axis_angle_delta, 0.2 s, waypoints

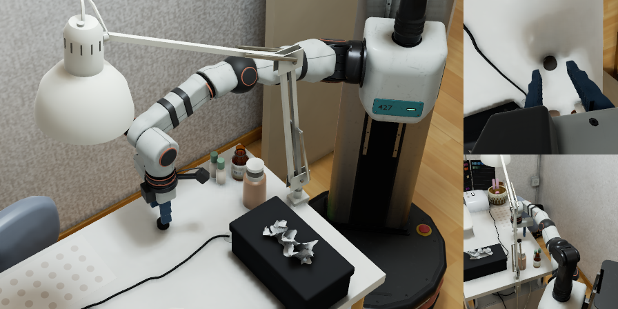R 459 -503 53, 0 0 -100, -80 -60 0, 44. Camera 1530 -209 1348, -70 -9 -71, -13 99 0

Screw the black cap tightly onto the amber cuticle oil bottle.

position: -0.2 0.0 0.0; rotation: 0.00 -0.12 0.99 1.1
